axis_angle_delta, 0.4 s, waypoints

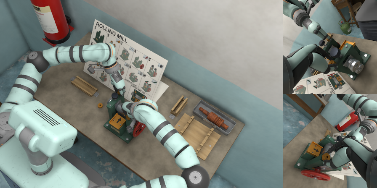R 432 -57 189, 0 0 -100, 26 97 0, 11, tips 11 23 104, 16 55 106, 5 38 53. L 499 47 189, 0 -1 -100, 25 97 -1, 7, tips 17 -25 104, 14 -53 105, 6 -37 53. Base. Camera 16 -444 1335, 40 31 -86, 60 -80 -1

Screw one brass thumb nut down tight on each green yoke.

right position: 0.0 -0.1 -0.1; rotation: -0.40 0.91 0.12 0.2; gripper: 1.6; thumb: 0.1 -0.4 0.0; index: 0.1 0.3 0.0; middle: 0.0 -0.1 0.1
left position: 0.6 -0.1 0.0; rotation: 0.05 0.00 1.00 11.4; gripper: 1.1; thumb: -0.1 0.3 0.0; index: -0.1 -0.2 -0.1; middle: 0.0 0.0 0.0
base: 0.1 0.0 0.0
